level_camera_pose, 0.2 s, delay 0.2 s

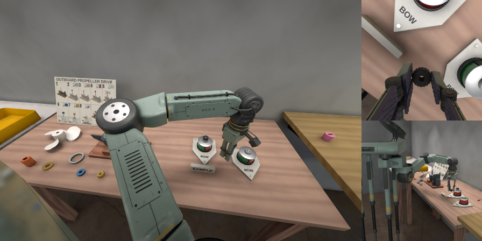R 200 446 351, -1 100 0, 80 1 60, 27. Base. Camera 561, 0 61 79, 100 0 0
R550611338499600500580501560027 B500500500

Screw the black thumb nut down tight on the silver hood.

R575612348500600500537500593022
